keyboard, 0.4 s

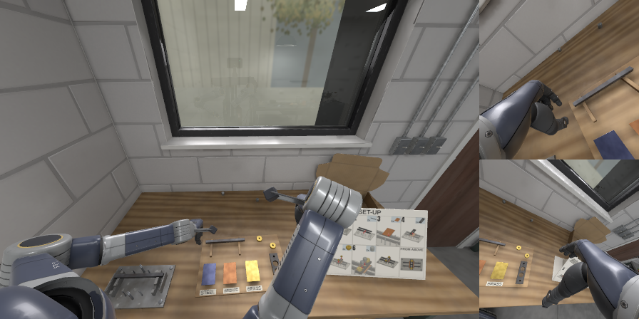R 175 404 308, 0 100 0, 31 0 95, 96, tips 15 -12 123, 21 106 124, 4 106 125, -13 107 122, -28 104 102. L -181 686 451, 3 100 0, 5 0 -100, 15, tips 15 -26 124, 15 -68 126, 6 -43 74, -10 -41 66, -21 -39 60. Base. Camera 802, 0 51 86, 100 0 0

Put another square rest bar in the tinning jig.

L> d77 w36 q1 j1
